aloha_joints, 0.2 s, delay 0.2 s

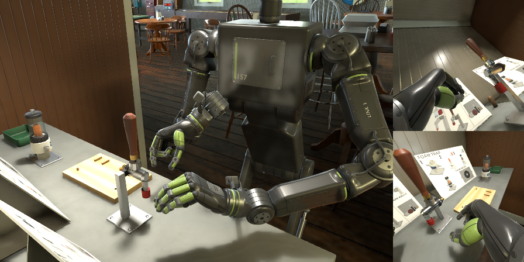R joints 11 9 -46 131 -43 -112 113, 416 -125 958, 68 18 -71, 25 -97 0, 21, tips 15 22 125, 15 72 125, 6 43 74, -10 40 66, -22 39 59. L joints 43 31 -73 84 -119 -32 170, 564 -13 970, 65 -69 -32, -22 23 -95, 0, tips 15 -41 124, 21 -51 125, 4 -50 125, -12 -51 122, -28 -53 109. Torso joints 458. Base. Camera 979 357 1393, -76 -50 -42, -54 84 -2
[0.752, 0.543, -1.282, 1.470, -2.072, -0.556, 2.969, 0.00, 0.015, -0.041, 0.124, 0.021, -0.051, 0.125, 0.004, -0.050, 0.125, -0.012, -0.051, 0.122, -0.028, -0.053, 0.109, 0.196, 0.164, -0.805, 2.289, -0.758, -1.950, 1.977, 0.22, 0.015, 0.022, 0.125, 0.015, 0.072, 0.125, 0.006, 0.043, 0.074, -0.010, 0.040, 0.066, -0.022, 0.039, 0.059, 0.458, 0.000, 0.000, 0.000]

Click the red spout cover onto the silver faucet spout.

[0.753, 0.541, -1.282, 1.468, -2.072, -0.556, 2.969, 0.00, 0.016, -0.044, 0.123, 0.021, -0.048, 0.125, 0.004, -0.050, 0.125, -0.012, -0.051, 0.122, -0.028, -0.053, 0.109, 0.162, 0.206, -0.804, 2.358, -0.733, -1.933, 1.952, 0.22, 0.015, 0.022, 0.125, 0.015, 0.072, 0.125, 0.006, 0.044, 0.074, -0.010, 0.040, 0.065, -0.022, 0.039, 0.059, 0.458, 0.000, 0.000, 0.000]
